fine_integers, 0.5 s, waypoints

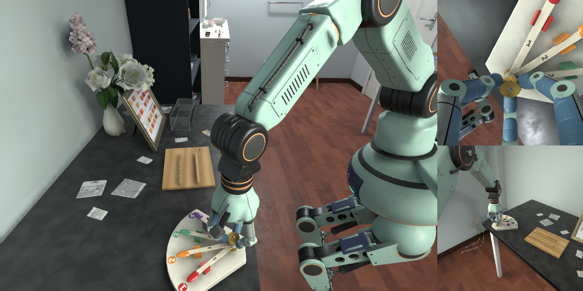R 386 396 792, -1 0 -100, 75 -66 -1, 22, tips 0 -19 145, 16 10 146, -16 10 146. Base. Camera 348 760 1256, 17 -83 -53, -98 -21 1
38610,39571,79204,-28600,-12861,94,2161,0,-1910,14548,1586,1027,14606,-1572,962,14588,0,0,0

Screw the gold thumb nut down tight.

38527,39648,79095,-31232,3163,121,687,0,-1275,14257,604,515,14171,-644,260,14083,-22,2,1
